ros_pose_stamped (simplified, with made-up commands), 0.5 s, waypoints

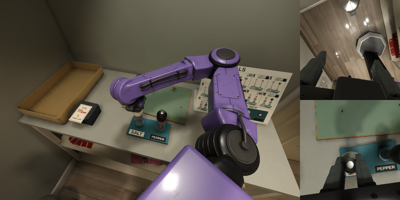R 426 -271 193, 24 -35 -91, -83 -55 -1, 25. L 363 434 458, 0 0 -100, 0 -100 0, 94. Base. Head -43 50. Camera 106 -53 681, 47 -45 -76, -69 -73 0
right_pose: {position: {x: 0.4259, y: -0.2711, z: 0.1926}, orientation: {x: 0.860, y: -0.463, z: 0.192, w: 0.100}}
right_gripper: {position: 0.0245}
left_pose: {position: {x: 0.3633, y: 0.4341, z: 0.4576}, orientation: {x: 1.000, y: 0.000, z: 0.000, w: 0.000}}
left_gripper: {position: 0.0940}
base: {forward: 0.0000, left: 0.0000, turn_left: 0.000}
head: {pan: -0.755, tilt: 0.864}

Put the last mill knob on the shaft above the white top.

right_pose: {position: {x: 0.4256, y: -0.2709, z: 0.1924}, orientation: {x: 0.860, y: -0.463, z: 0.191, w: 0.100}}
right_gripper: {position: 0.0345}
left_pose: {position: {x: 0.3637, y: 0.4340, z: 0.4577}, orientation: {x: 1.000, y: 0.000, z: 0.000, w: 0.000}}
base: {forward: -0.0001, left: 0.0000, turn_left: 0.000}
